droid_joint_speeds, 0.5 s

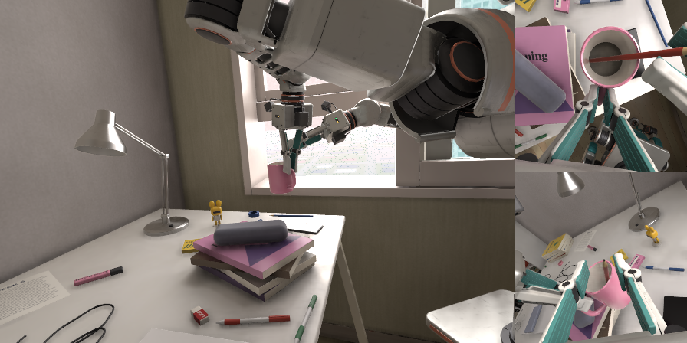R joints 78 -9 -75 79 -129 37 23, 533 367 290, 18 93 -32, 85 -31 -43, 40. L joints -14 115 26 129 126 -87 89, 455 406 238, 16 4 -99, 26 -97 0, 10. Torso joints 222. Camera -301 705 379, 95 -25 -18, -27 -96 -9

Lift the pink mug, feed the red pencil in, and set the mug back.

[0.06, 0.28, 0.08, 0.41, -0.06, 0.18, 0.12, 0.72, 0.17, -0.17, -0.15, -0.07, -0.02, -0.16, -0.03, 1.00, 0.000]
